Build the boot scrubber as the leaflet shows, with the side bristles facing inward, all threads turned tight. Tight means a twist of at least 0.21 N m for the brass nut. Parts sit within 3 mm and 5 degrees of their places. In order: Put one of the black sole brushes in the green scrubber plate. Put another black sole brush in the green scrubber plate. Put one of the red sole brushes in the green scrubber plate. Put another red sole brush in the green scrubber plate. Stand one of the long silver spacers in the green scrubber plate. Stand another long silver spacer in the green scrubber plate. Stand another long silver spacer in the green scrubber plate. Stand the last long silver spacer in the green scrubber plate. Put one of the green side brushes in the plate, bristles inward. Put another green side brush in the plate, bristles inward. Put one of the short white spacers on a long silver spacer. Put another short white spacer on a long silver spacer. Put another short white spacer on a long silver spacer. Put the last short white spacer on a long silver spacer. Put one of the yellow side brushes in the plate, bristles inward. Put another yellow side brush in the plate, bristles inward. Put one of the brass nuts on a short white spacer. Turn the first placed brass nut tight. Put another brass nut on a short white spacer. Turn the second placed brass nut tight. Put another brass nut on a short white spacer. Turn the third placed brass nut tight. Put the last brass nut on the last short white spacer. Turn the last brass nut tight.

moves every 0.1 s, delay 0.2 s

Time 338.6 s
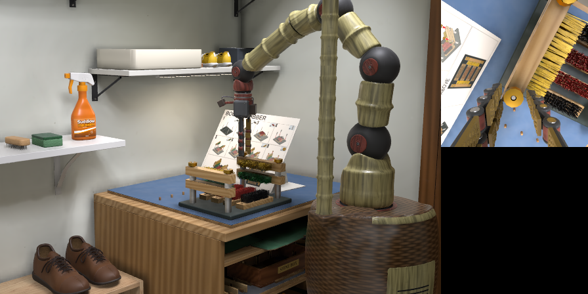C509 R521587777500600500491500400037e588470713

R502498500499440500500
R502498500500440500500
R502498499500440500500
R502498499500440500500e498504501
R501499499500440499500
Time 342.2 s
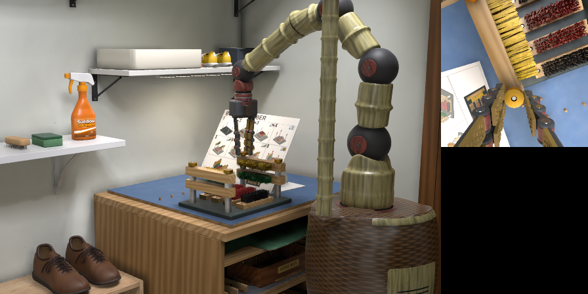C509 R521587778500600500405500468027e588469713

R500498498500560501500
R500498498500561501500
R500498498500562501500
R500498498500561501500
R500498498500561501500
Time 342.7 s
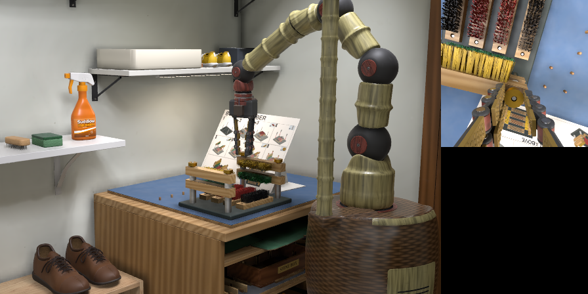C509 R521587778501600500423500564027e588469713

R500498498500561501500
R500498498501561502500
R500498498501561501500
R500498498501561501500
R500498498500561501500
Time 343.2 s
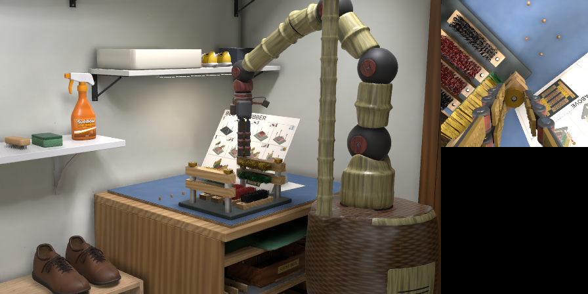C509 R521587778501600500516500599027e588469713

R500498498501561501500
R500498498501562501500
R500498498501562501500
R500498498500561501500
R500498499500561501500
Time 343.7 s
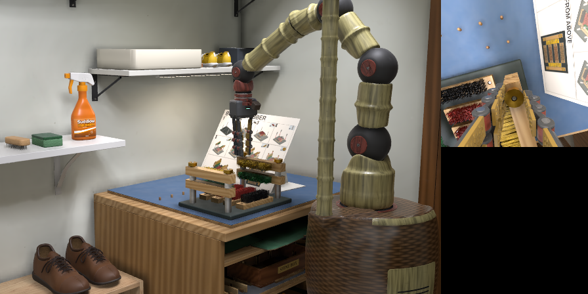C509 R521587777501600500597499525027e588469713

R500498499500561501500
R500498499501561501500
R500498499501561501500
R500498499501561501500
R500498499501561501500
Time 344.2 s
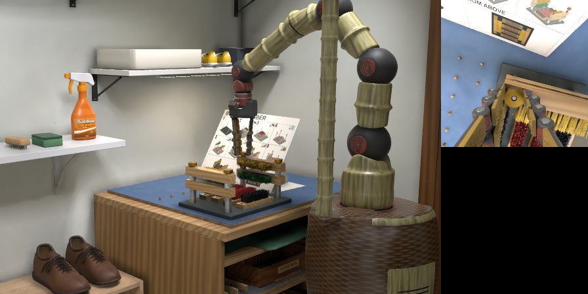C509 R521587777501600500571499430027e588469713

R500498499501561501500
R501498499501561501500
R501498499500559501510
R501498498500546501500
R501498498500531501500
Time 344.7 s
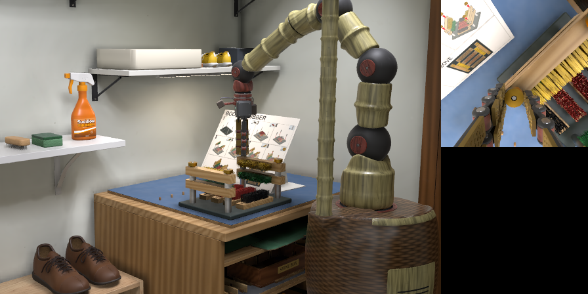C509 R521587778501600500486500401027e588469713

R501498498500516500500
hold
hold
hold
hold
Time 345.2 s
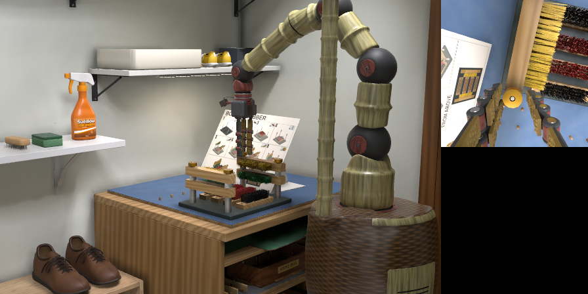C509 R521587777501600499450500414037e588469713

hold
hold
R501498499500485501500
R502498499500469500500
R502498499500452500500
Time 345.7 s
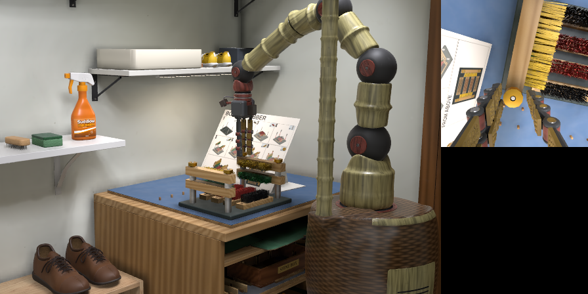C509 R521587777500600499461500408037e588469713

R502499499500442500500
R501499500500437500500
R502498500500436500500
R501498500499436500500
R502498499499435500500
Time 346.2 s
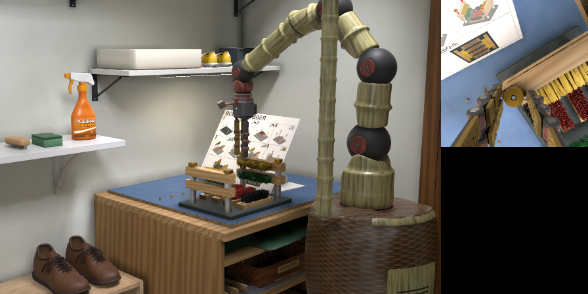C509 R521587777500600500558500419037e588469713

R502499499500435499500
R502498499500436500500
R501498500500436500500
R501498500500435500500
R501499500500435499500
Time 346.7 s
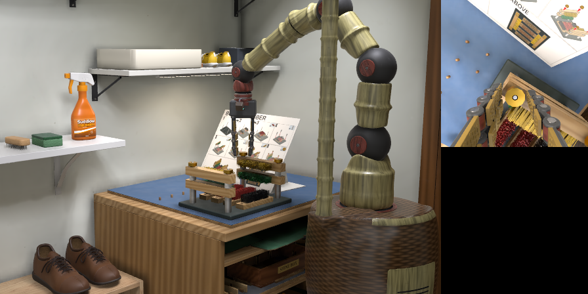C509 R521587777500600500599500517037e588468713

R502499499500436499500
R502498500499436500500
R501498500499435500500
R501498500500435500500
R501499499500436500500
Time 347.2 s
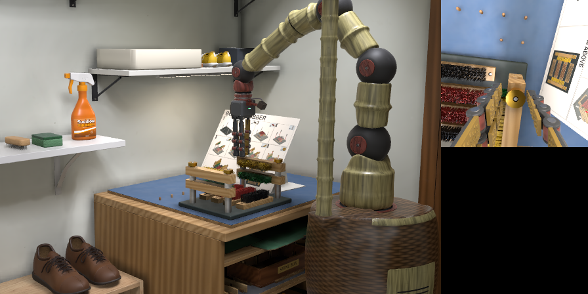C509 R521587778500600500538500593037e588468714

R501498499500436500500
R501498499500436500500
R501498499500435500500
R502498499500435500500
R502498499500435500500
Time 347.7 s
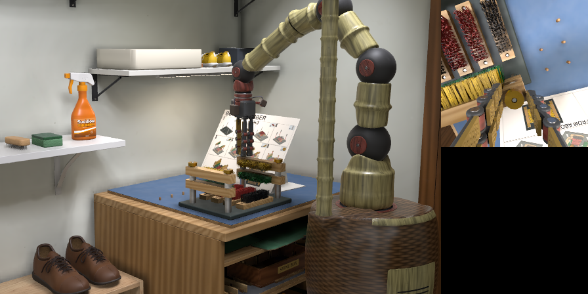C509 R521587777500600500433500574037e588468713

R501499499500436500500
R501499499500436499500
R501498500500438499482
R501498500500452500500
R502498499499468500500
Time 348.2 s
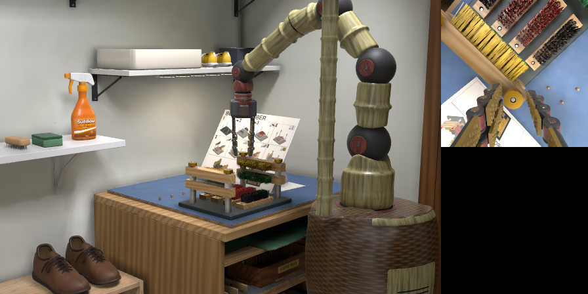C509 R521587777500600500404500473037e587468714

R502499499500484500500
hold
hold
hold
hold
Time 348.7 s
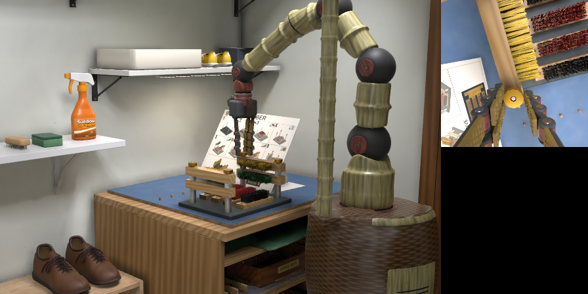C509 R521587778500600500416500446028e588468714

hold
hold
R501498499500515501500
R501498499500532501500
R500498499500549501500
R500498498500558501500
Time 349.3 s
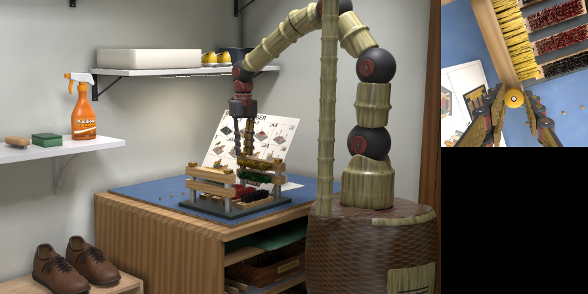C509 R521587778500600500404500471028e588468713

R500498498500564501500
R501498498500565501500
R501498498500566501500
R500498498500566501500
R500498498500566501500
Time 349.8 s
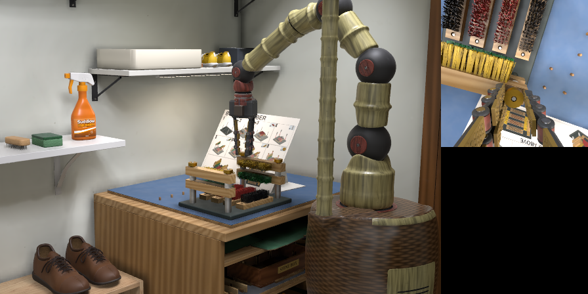C509 R521587778500600500422500563028e588468713

R500498498500565501500
R500498498501565501500
R500498498501566501500
R500498498501566501500
R500498498500565502500
